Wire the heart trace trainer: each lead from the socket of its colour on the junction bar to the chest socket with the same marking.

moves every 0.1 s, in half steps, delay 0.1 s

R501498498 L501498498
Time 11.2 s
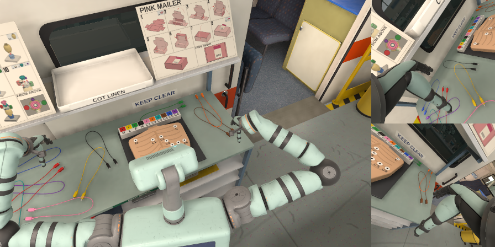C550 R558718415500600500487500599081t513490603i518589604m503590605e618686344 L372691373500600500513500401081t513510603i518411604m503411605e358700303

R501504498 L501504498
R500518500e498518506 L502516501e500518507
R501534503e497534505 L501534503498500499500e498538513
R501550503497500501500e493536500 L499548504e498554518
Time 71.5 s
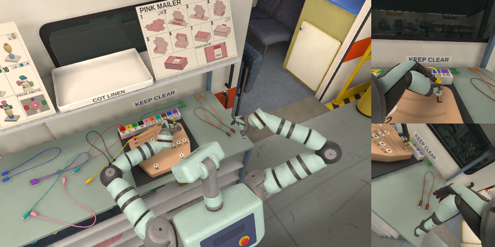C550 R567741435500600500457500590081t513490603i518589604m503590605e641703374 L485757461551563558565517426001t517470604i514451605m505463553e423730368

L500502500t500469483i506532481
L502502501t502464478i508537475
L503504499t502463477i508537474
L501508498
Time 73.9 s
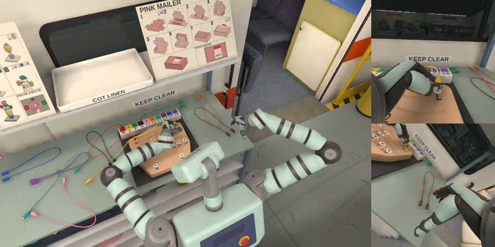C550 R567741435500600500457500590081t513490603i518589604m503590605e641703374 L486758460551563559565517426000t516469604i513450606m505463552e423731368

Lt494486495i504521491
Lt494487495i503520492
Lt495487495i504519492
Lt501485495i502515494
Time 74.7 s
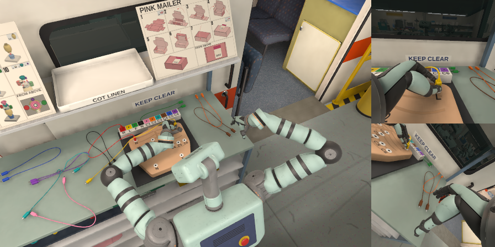C550 R567741435500600500457500590081t513490603i518589604m503590605e641703374 L486758461551563559565517426002t513471604i514451605m505463552e423731368

L499504502t505464479i507535477
Lt506461476i508537474
L500508500
L498510499t505462476
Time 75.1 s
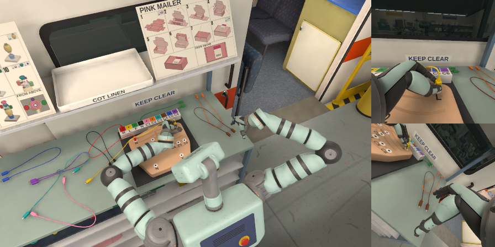C550 R567741435500600500457500590081t513490603i518589604m503590605e641703374 L486758461551563559565517426001t513470604i514452605m505463553e423731368

L500512500m500500499
L500516500
L501518498
L503518499
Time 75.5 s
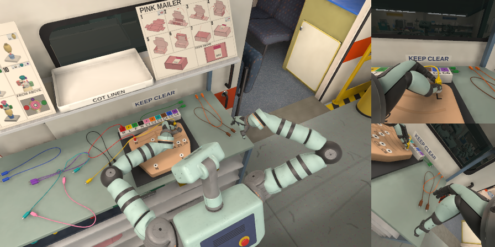C550 R567741435500600500457500590081t513490603i518589604m503590605e640703374 L486759461551563559565517426000t515469604i514451605m505463553e423732368

Lt502465478
L504514501t501467480i509539473
hold
L504512501t498470481
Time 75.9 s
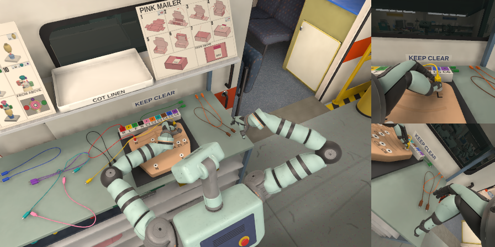C550 R567741435500600500457500590081t513490603i518589604m503590605e640703374 L486760461551563559565517426000t519466602i513448606m505463552e423733368

L503512502
L502510501
L500510500t497470482i510541471
L501512498
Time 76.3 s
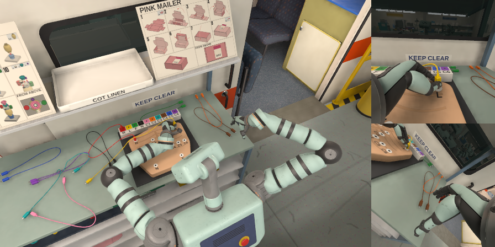C550 R567741435500600500457500590081t513490603i518589604m503590605e640703374 L486760461551563559565517426000t519465602i513448606m505463552e423733368

hold
L503510499t496471482i509541471
hold
hold
L506506499
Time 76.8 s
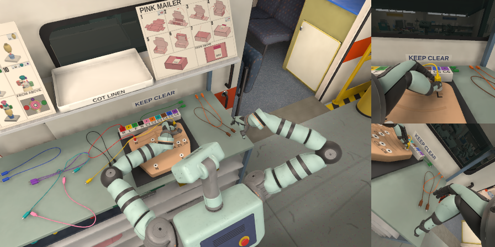C550 R567741435500600500457500590081t513490603i518589604m503590605e640703374 L486760461551563559565517426000t519465602i513448606m505463552e423733368

L506502499t495471483i509542471
hold
hold
L504504498t495471483i509543470
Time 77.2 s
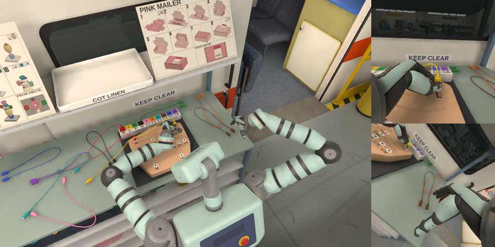C550 R567741435500600500457500590081t513490603i518589604m503590605e640703374 L486759461551563559565517426000t517465602i513448606m505463552e423733368

hold
Li509543468
hold
hold
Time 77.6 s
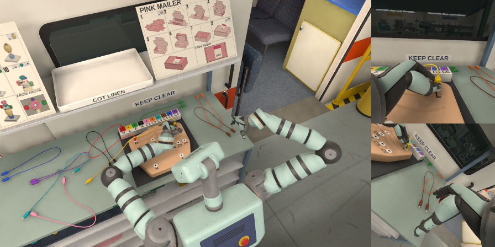C550 R567741435500600500457500590081t513490603i518589604m503590605e641703374 L486759460551563559565517426000t515466603i513448606m505463552e423733369

hold
L498502499500500500500t498482491i504527487
L498498496t500498499i500503499
L499498497t500501500i499499500
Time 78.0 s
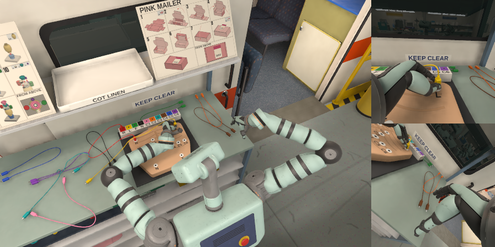C550 R567741435500600500457500590081t513490603i518589604m503590605e640703374 L486759460551563559565517426000t514468603i514449606m505463552e423733368

L498494499498500499500t500501500i499498500
L496476502493500493500t500501500i500498500
L497458505486500488500t500502500i501498500e508464498
L499466502490500491500t499506500i500496499m500500502
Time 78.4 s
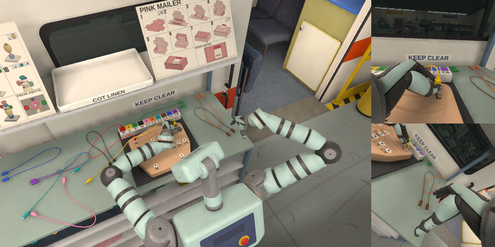C550 R567741436500600500457500590081t513490603i518589604m503590605e641703374 L486757461552563557565514425003t515470604i513446606m505463552e423731368

Lt499507501i500498500m500500505
L498496499498500499500i499499500m500499506
L498498499t499503501i499501500m500500505
hold
